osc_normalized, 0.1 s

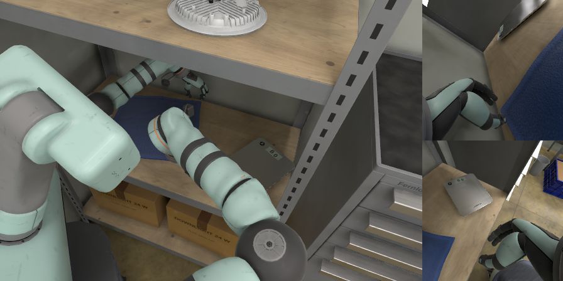R 478 152 169, -10 62 -78, 51 -64 -58, 30, tips 13 18 105, 18 60 105, 3 61 106. L 669 529 50, 8 15 -98, -87 50 1, 30, tips 13 -18 105, 18 -61 105, 4 -61 105. Camera 325 -264 752, 32 59 -74, 91 -42 6

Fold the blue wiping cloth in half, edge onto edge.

[0.001, 0.004, -0.003, 0.002, 0.008, -0.007, 0.26, 0.000, 0.000, 0.000, 0.000, 0.000, 0.000, 0.000, 0.000, 0.000, 0.000, 0.000, 0.000, 0.000, 0.000, 0.000, 0.26, 0.000, 0.000, 0.000, 0.000, 0.000, 0.000, 0.000, 0.000, 0.000]
